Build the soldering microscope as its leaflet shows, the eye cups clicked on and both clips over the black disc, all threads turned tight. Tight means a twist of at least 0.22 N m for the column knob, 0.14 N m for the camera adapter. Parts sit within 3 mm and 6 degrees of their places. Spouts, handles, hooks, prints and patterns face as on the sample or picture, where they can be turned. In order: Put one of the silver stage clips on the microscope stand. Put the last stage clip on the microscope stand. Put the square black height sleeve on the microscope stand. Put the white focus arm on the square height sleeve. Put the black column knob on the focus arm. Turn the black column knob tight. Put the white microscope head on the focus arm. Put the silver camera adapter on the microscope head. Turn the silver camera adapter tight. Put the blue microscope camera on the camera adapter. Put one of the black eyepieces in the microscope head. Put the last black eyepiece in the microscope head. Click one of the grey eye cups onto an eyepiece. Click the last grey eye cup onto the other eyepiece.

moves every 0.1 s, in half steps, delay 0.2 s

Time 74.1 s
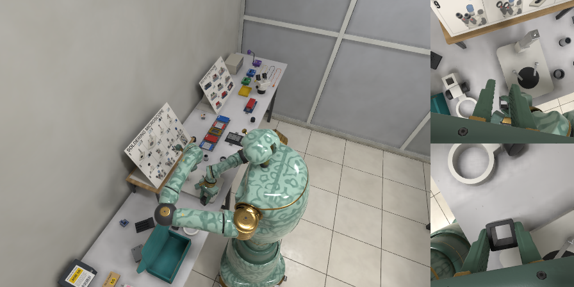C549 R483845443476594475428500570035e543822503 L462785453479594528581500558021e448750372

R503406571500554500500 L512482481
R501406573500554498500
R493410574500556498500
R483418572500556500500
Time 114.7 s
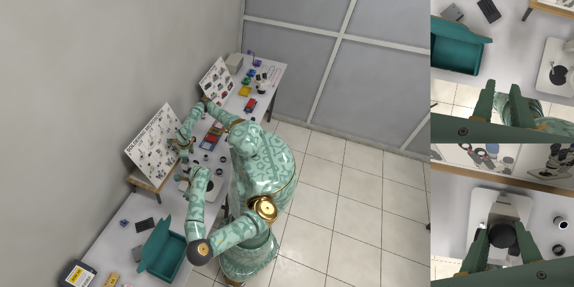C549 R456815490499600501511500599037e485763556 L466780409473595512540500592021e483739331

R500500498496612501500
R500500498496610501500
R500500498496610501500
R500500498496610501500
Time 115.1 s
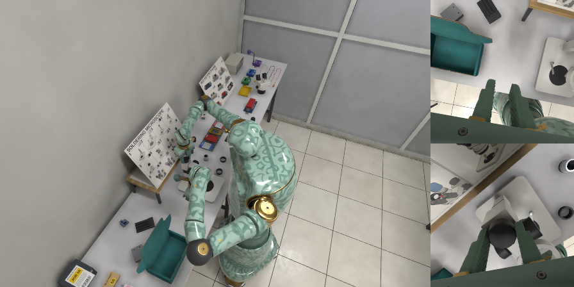C549 R456815490500600501582499557037e485760556 L466780409473595512540500592021e483739331

R500500498498612502500
R500500500498610502500
R500500500498612502500
R500500500500610500500
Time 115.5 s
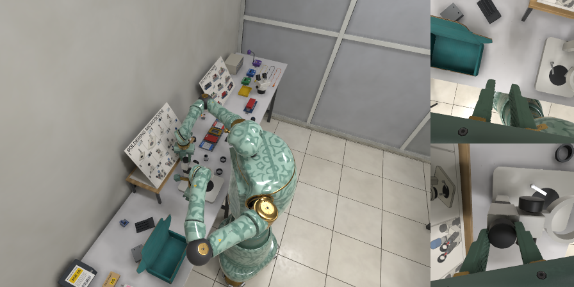C549 R456815490501600500597499476037e485758556 L466780409473595512540500592021e483739331

R500500500500610500500
R500500500500610500500
R500500500498612500500
R500500500498612500500
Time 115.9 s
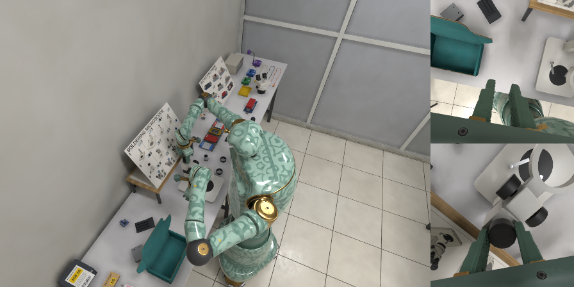C549 R456815490500600499547499412037e486755557 L466780409473595512540500592021e483739331

R500500500498610500500
R500500500498612500500
R500500500498610500500e499482496
R500500500498594500500
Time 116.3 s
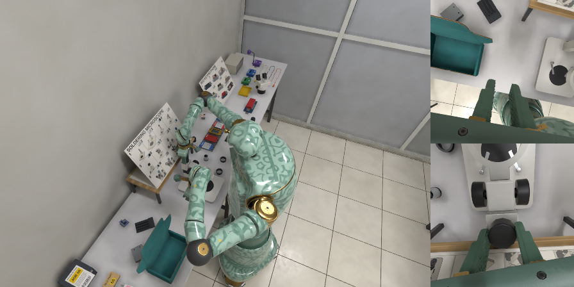C549 R456815490499600500465500406037e485753556 L466780409473595512540500592021e483739331

R500500500498572500500
R500500500498540500500
hold
hold
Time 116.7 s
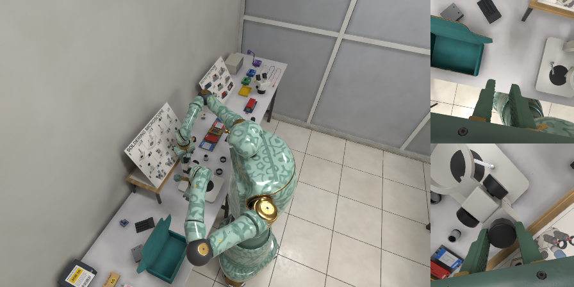C549 R456815490500600500413500451037e485749556 L466780409473595512540500592021e483739331

R500500500498500502512
hold
hold
hold
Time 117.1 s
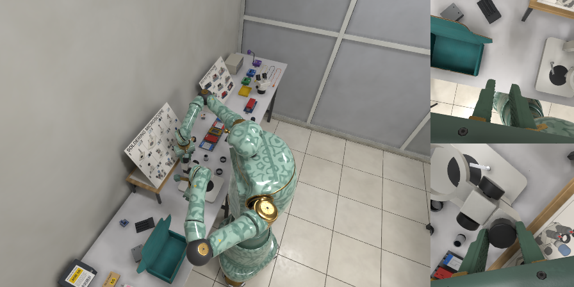C549 R456815490499600500410499456049e485749556 L466780409473595512540500592021e483739331

R502498498500492500500
R502498500500454500500
R500500500502412500500
R500500500502392500500
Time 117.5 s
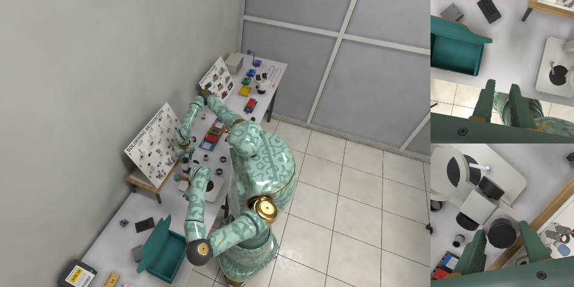C549 R456815490499600499411499454049e485750556 L466780409473595512540500592021e483739331

R502500500500390500500
R502498500500388500500
R500498500502390502500
R500500500502390502500
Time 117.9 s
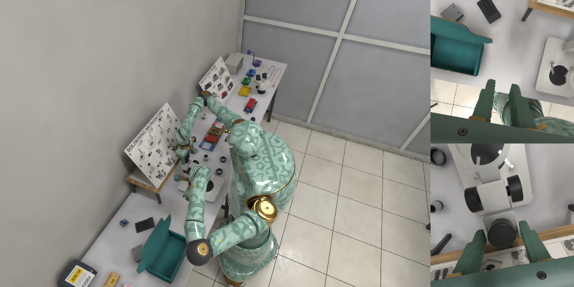C549 R456815490500600499466499406049e486752556 L466780409473595512540500592021e483739331

R500500500502390500500
R500500500502388500500
R502500500500388500500
R502500500500390500500
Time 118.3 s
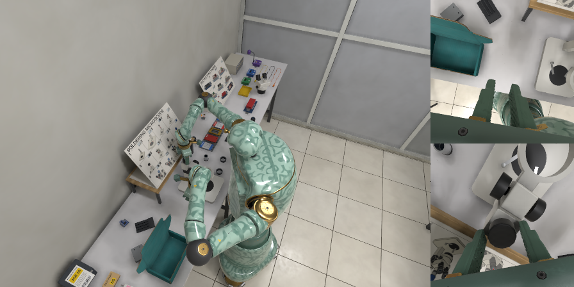C549 R456815490500600499548500412049e485755557 L466780409473595512540500592021e483739331

R500498500500390502500
R500498498502388502500
R502500500502388502500
R502500500502390500500
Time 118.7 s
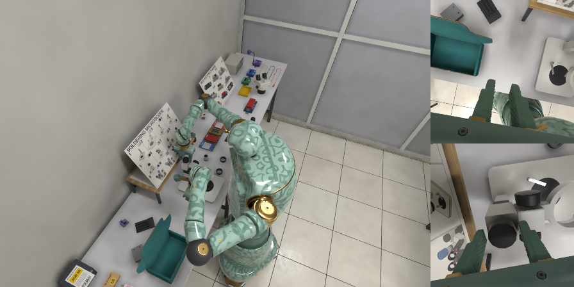C549 R456815490500600499597500478049e486758557 L466780409473595512540500592021e483739331

R500500500502390500500
R500500500500388500500
R500498500500388502500e502506500
R502498500500388502500
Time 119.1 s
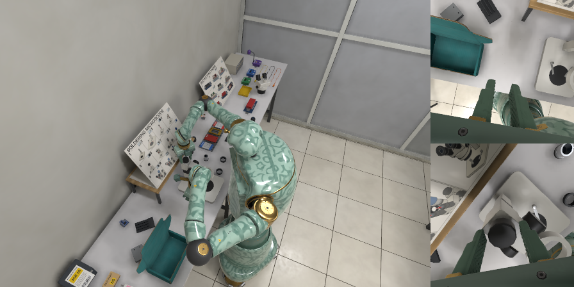C549 R456815490500600500581500558049e485761556 L466780409473595512540500592021e483739331

R502500500502390502500
R500500500502388502500
R500498500502390500500
R500500500502390500500
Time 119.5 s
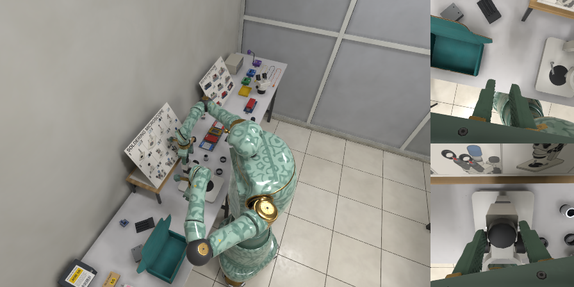C549 R456815490499600499510501600049e486764557 L466780409473595512540500592021e483739331

R502500500500390500500
R502500500500390500500
R500500500502392502500
R500498498500406502500
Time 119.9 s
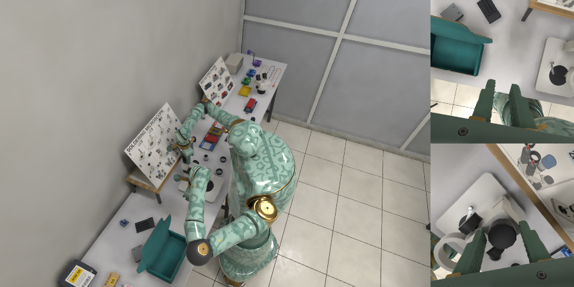C549 R456815490500600499432500573049e486767556 L466780409473595512540500592021e483739331

R500498500500430500500
R502500500500462500500
R502500500500488500460
R500498500500498500460
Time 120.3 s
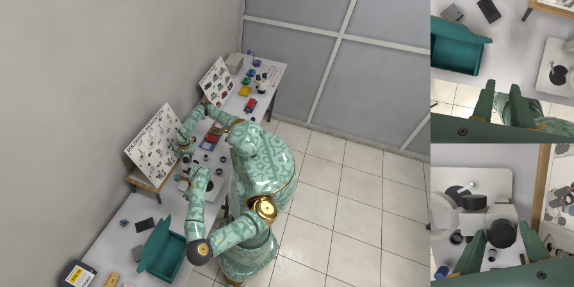C549 R456815490500600499401500512049e486770556 L466780409473595512540500592021e483739331

R500498500500500500460
R500498500500500500490
R500498500500500500490
R500498500500500500490
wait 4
R500498500500548500500
R500498500500596500500
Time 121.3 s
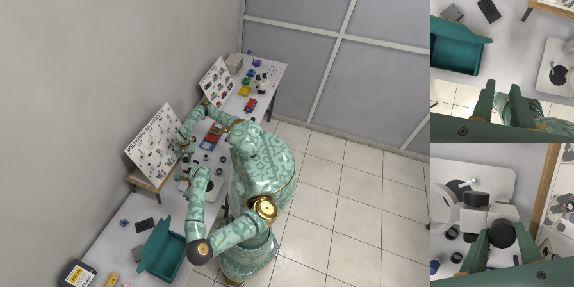C549 R456815490500600499400500507037e486770556 L466780409473595512540500592021e483739331

R500500500500610500500
R500500500498610500500
R500500500498612500500
R500500500498612498500
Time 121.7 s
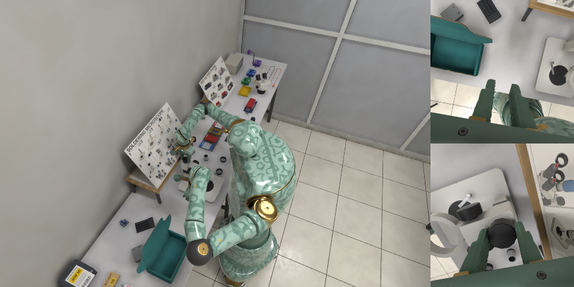C549 R456815490499600499419500559037e486768556 L466780409473595512540500592021e483739331

R500500500498610498500
R500500500496612500500
R500500500496612500500
R500500498496612500500
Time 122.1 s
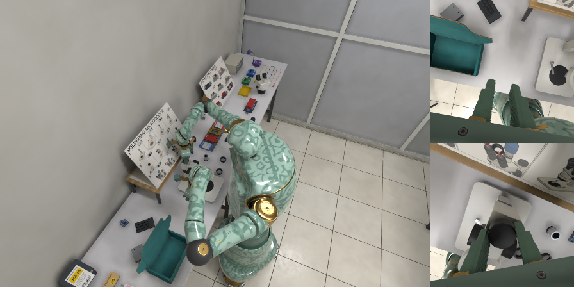C549 R456815490499600500490500600037e485764556 L466780409473595512540500592021e483739331

R500500498496612500500
R500500498496612501500
R500500500496612501500
R500500500496610501500
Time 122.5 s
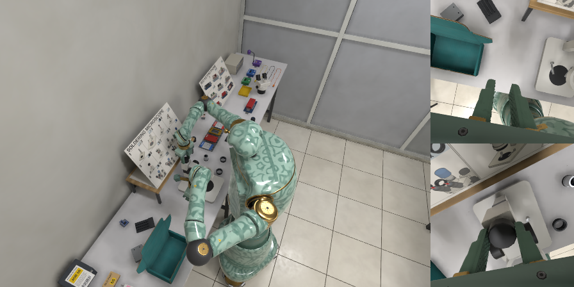C549 R456815490500600501568499573037e485761556 L466780409473595512540500592021e483739331

R500500500498612502500
R500500500498610502500
R500500500498610502500
R500500500500612500500
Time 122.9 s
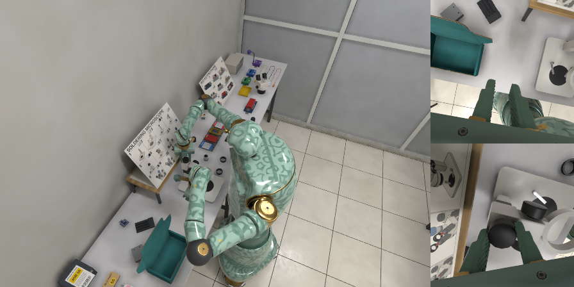C549 R456815490500600500600500496037e485759557 L466780409473595512540500592021e483739331

R500500500500612500500
R500500500500610500500
R500500500498610500500
R500500500498612500500
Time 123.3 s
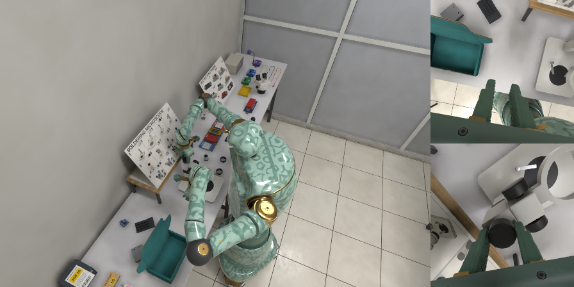C549 R456815490500600499563500423037e486756557 L466780409473595512540500592021e483739331

R500500500498610500500
R500500500498610500500
R500500500498612500500e500480498
R500500500496608500500
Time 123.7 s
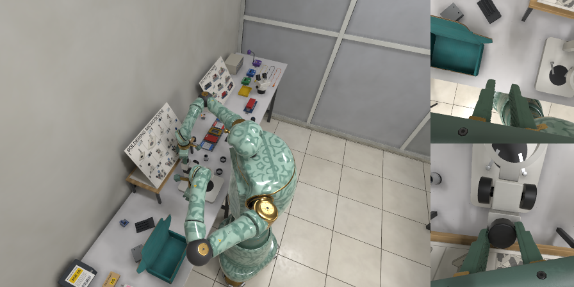C549 R456815490499600500485500401037e485754556 L466780409473595512540500592021e483739331

R500500500496592500500
R500500500498572500500
R500500500498540502500
hold
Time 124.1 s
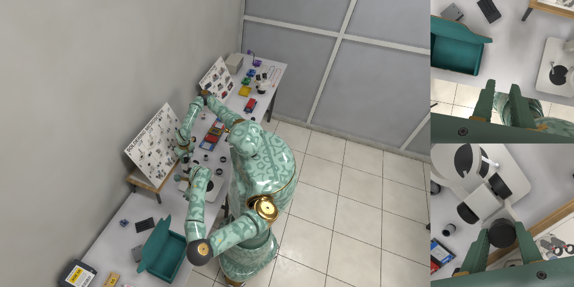C549 R456815490500600500419500441037e485750556 L466780409473595512540500592021e483739331

hold
R500500500498500502512
hold
hold
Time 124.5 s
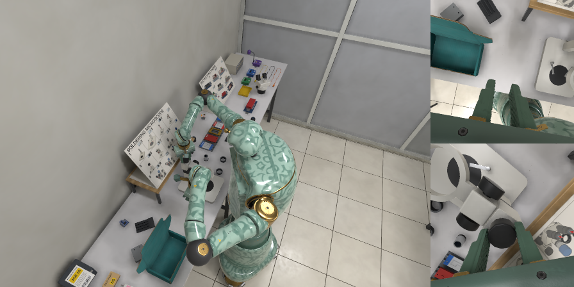C549 R456815490500600500410500457037e485749556 L466780409473595512540500592021e483739331

R502498498
R502498498500492500500
R500498500502454500500
R500500500502414502500
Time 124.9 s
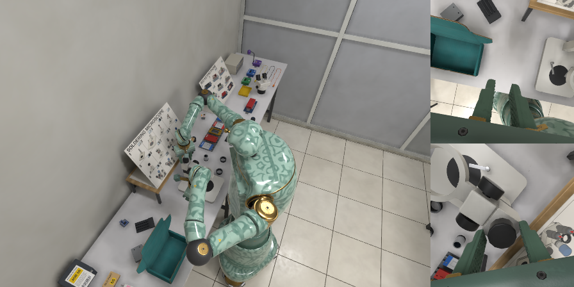C549 R456815490500600499410499457049e485750556 L466780409473595512540500592021e483739331

R502500500500394500500
R502498500500390500500
R500500500500392502500
R500500500502392502500
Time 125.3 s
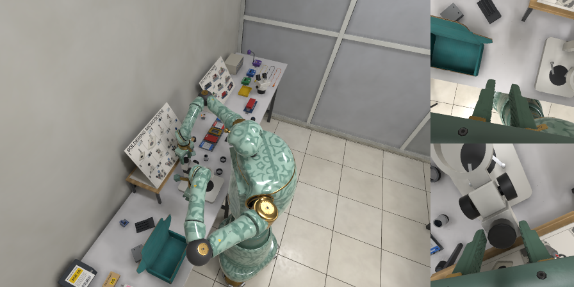C549 R456815490500600499446499416049e485752556 L466780409473595512540500592021e483739331

R500498500502390500500
R502498500502390500500
R502500500502392500500
R500500500502392502500
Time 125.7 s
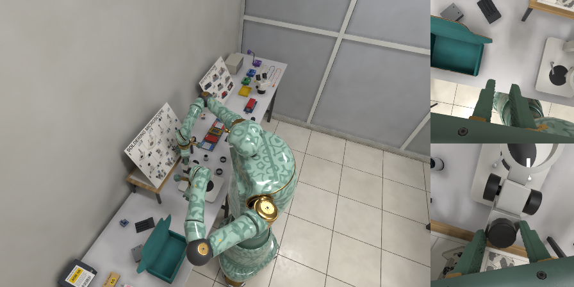C549 R456815490499600499526499403049e486754557 L466780409473595512540500592021e483739331

R500500500500390502500
R502500500500390500500
R502500500502392500500
R500500500502392502500
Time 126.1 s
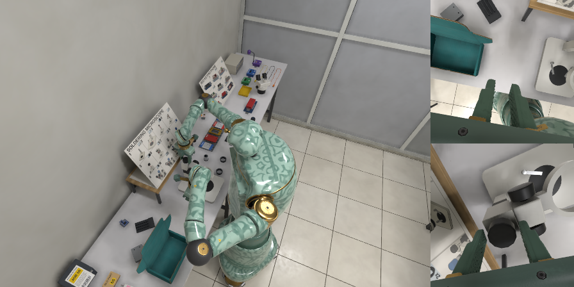C549 R456815490499600499589500454049e486757557 L466780409473595512540500592021e483739331

R500498498502392502500
R500498500502390500500
R500500500502390500500
R500500500500392500500
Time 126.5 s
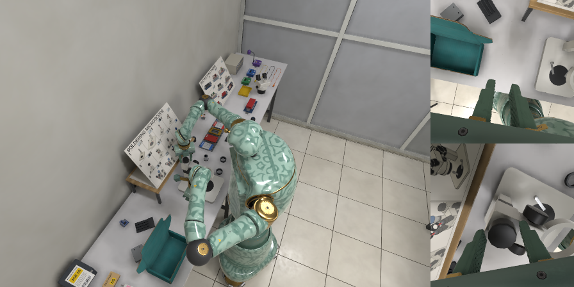C549 R456815490499600499594501534049e486760557 L466780409473595512540500592021e483739331

R502500500500390500500
R502500500500392502500
R502498500502392502500
R500498500502392502500
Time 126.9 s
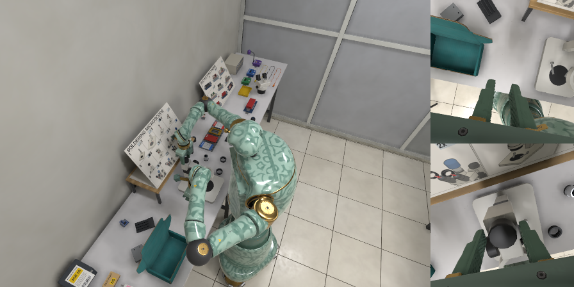C549 R456815490500600499538501592049e486763556 L466780409473595512540500592021e483739331

R500500500500392500500e500508500
R500500500500394500500
R500498500502410502500
R502498500502430502500
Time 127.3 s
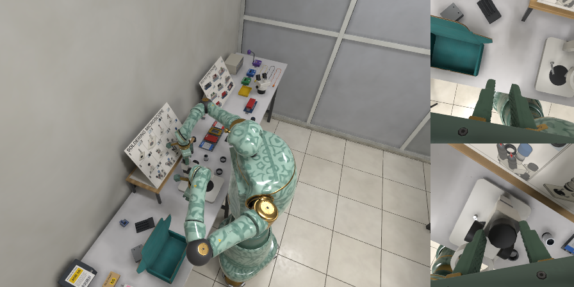C549 R456815490500600499457501590049e486766556 L466780409473595512540500592021e483739331

R502500500500462500500
R500500498500488500460
R500500500500498500460
R502500500500500500460
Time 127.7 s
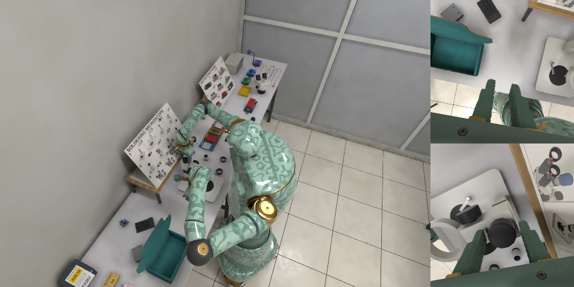C549 R456815490499600499418500557049e486768556 L466780409473595512540500592021e483739331

R502498500500502500490
R502498500500502500490
R502498500500500500490
hold
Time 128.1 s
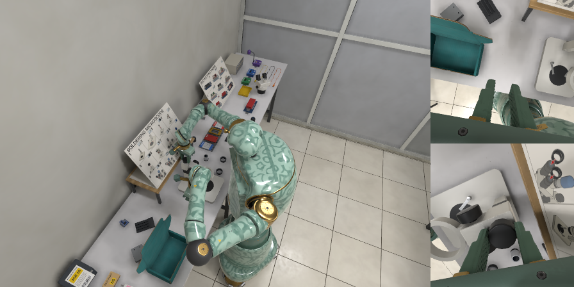C549 R456815490499600499417500556037e486768556 L466780409473595512540500592021e483739331

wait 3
R502500500498546500500
R502500500498592500500
R502500500498606498500
R502500500498608498500
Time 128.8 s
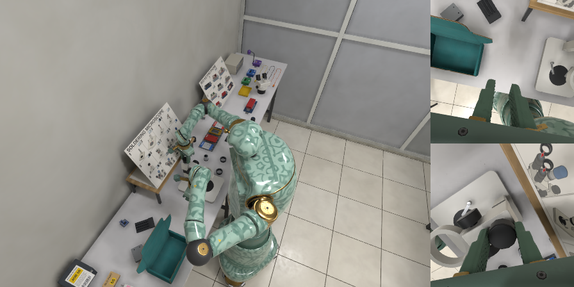C549 R456815490499600499434500575037e486767556 L466780409473595512540500592021e483739331

R502500500498608498500
R502500500496610498500
R502500498496608500500
R502500498496608500500
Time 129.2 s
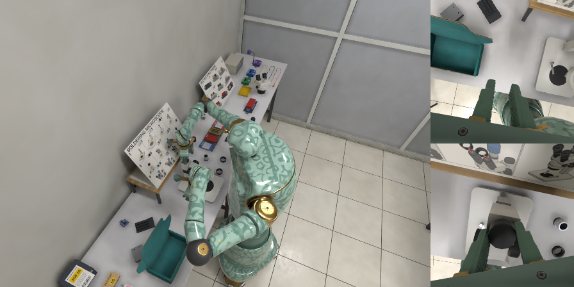C549 R456815490499600501509500600037e485764556 L466780409473595512540500592021e483739331

R502500498496610500500
R502500498496608501500
R502500498496608501500
R500500498496610501500
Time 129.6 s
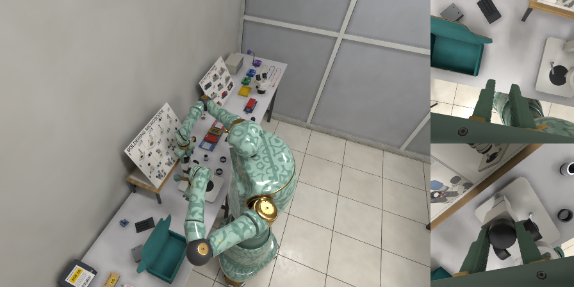C549 R456815490500600501580499560037e485761556 L466780409473595512540500592021e483739331

R500500498496610501500
R500500498498608502500
R500500498498608502500
R500500498498608502500
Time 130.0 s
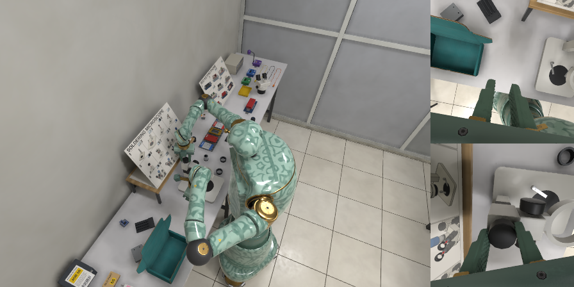C549 R456815490500600500598499482037e485759556 L466780409473595512540500592021e483739331

R500500498500608500500
R500500498500608500500
R500500498498610500500
R500500498498610500500
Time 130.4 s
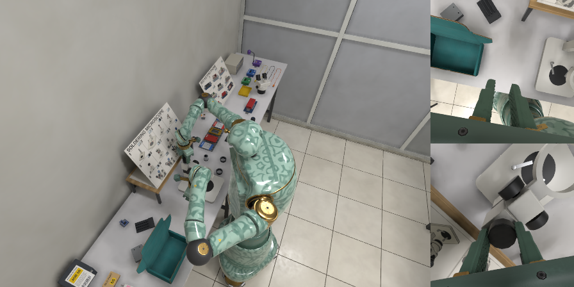C549 R456815490500600500554500416037e485756557 L466780409473595512540500592021e483739331

R500500500498608500500
R500500500498608500500
R500500500498608500500
R500500500498604500500e500482498
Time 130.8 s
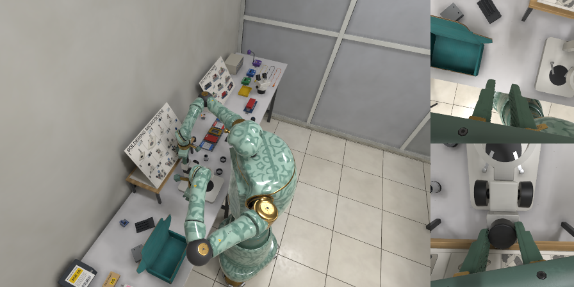C549 R456815490500600500473500404037e485754556 L466780409473595512540500592021e483739331

R500500500498592500500
R500500500498570500500
R500500500498538502500
R500500500498512502500
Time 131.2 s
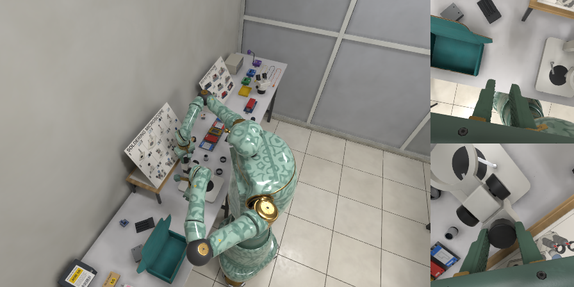C549 R456815490500600500416500446037e485750556 L466780409473595512540500592021e483739331

hold
hold
R500500500498500502512
hold
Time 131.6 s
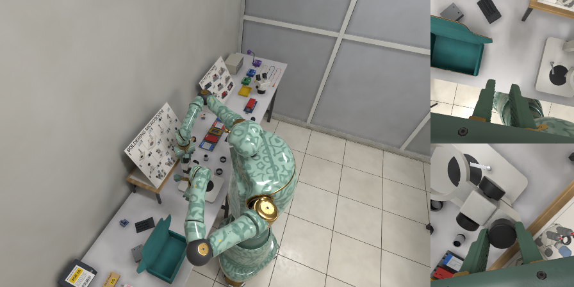C549 R456815490500600500411500455037e485750556 L466780409473595512540500592021e483739331

hold
hold
R502498500500474500500
R500498500500430500500
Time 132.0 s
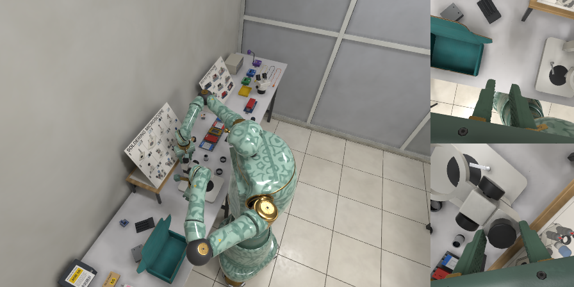C549 R456815490500600499411499455049e485750556 L466780409473595512540500592021e483739331

R500500500500402500500
R500500500502394502500
R502500500502390502500
R502498500502390500500
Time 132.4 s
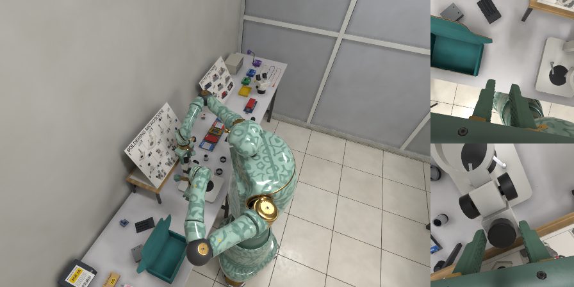C549 R456815490500600499447499415049e485751556 L466780409473595512540500592021e483739331

R500498500500392500500
R500500500500392500500
R502500500502390502500
R502498500502392502500
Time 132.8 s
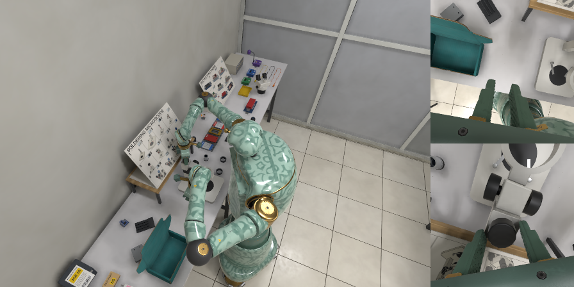C549 R456815490500600499527499404049e486754557 L466780409473595512540500592021e483739331

R500500500502392500500
R500500500502392500500
R500500500500392500500
R502498500500394500500
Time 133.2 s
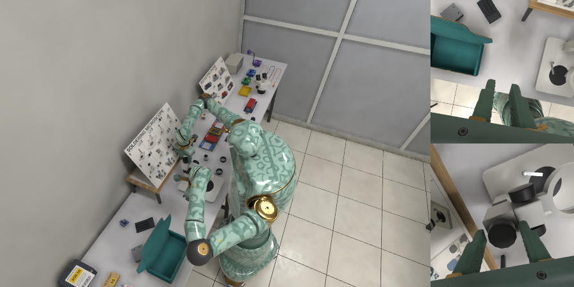C549 R456815490500600500590500456049e486757557 L466780409473595512540500592021e483739331

R502498500502390502500
R500500498502390502500
R500500498500392502500
R500500500500392500500
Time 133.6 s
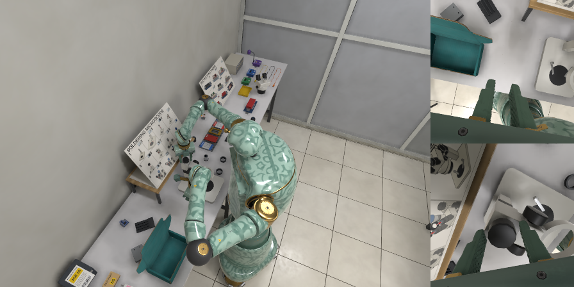C549 R456815490499600499593501536049e486760557 L466780409473595512540500592021e483739331

R502500502502392500500
R502500500502392502500
R500498500500392502500e500508498
R500498500500390500500
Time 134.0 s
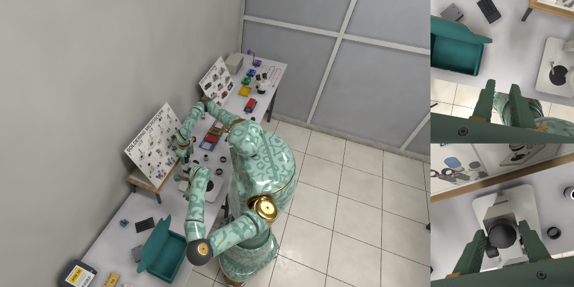C549 R456815490500600499537501593049e486763556 L466780409473595512540500592021e483739331

R500500500502390500500
R502500500502392502500
R502498500500402502500
R502498500500420500500
